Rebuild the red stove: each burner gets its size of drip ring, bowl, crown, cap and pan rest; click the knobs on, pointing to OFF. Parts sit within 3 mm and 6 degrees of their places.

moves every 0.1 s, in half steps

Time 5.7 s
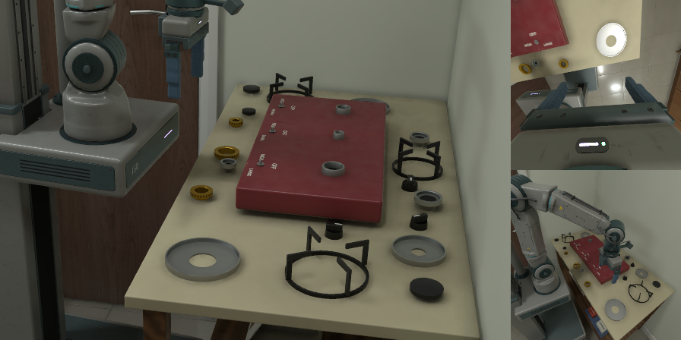C525 R476628605500600500477500403110e422546670

B508501541
B507501531
B504501520
B502501510
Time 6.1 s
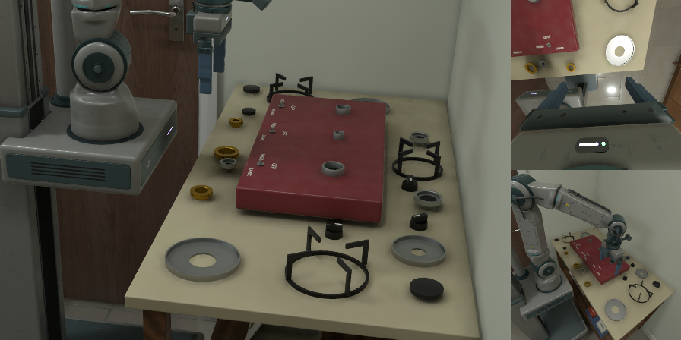C525 R486628611500600500486500401110e426546671

R497498500
hold
hold
B500500500
E512508
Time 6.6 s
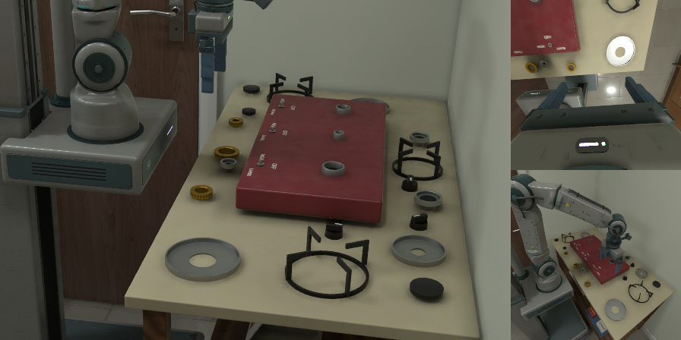C525 R486628611500600500487500401110e425546671

E539526
E571547
E596563
E600566
